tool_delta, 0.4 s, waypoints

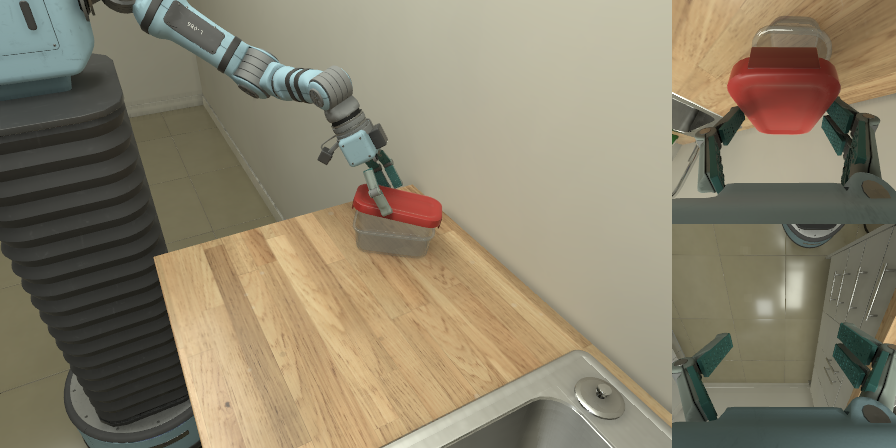R -559 405 311, 0 100 0, 90 0 44, 120. L 104 502 730, 49 85 -21, 19 13 97, 97. Camera 621, 0 62 79, 100 -1 0

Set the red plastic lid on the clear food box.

R500499500 L496510502498499497490
